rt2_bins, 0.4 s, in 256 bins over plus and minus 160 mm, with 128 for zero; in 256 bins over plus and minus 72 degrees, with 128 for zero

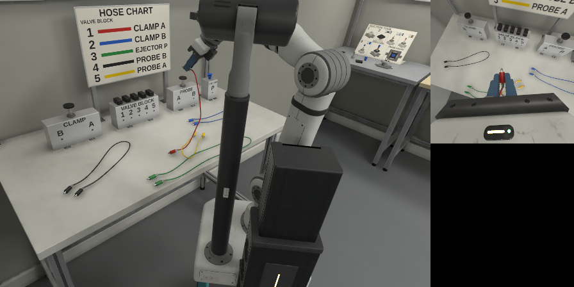R 344 319 1201, 21 55 -81, 94 -35 0, 12. Base. Camera -629 168 1513, 84 3 -54, 8 -99 7

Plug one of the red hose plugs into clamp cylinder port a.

0 128 122 185 128 127 124 255 128 128 128
